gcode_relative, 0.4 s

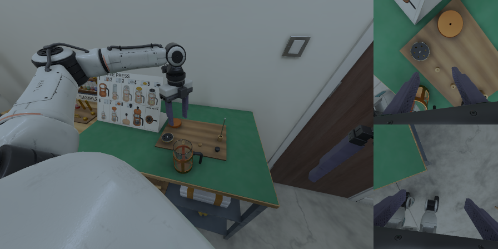R 422 -127 235, 0 0 -100, 0 -100 0, 128. L 440 388 148, 0 0 -100, 100 -8 0, 70. Base. Head 42 40. Camera 133 57 492, 57 51 -64, 67 -74 0

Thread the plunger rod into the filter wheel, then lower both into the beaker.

T2 G91 G1 X62.7 Y-71.1 Z17.3 A-0.4 B-0.2 C8.9 S62.2
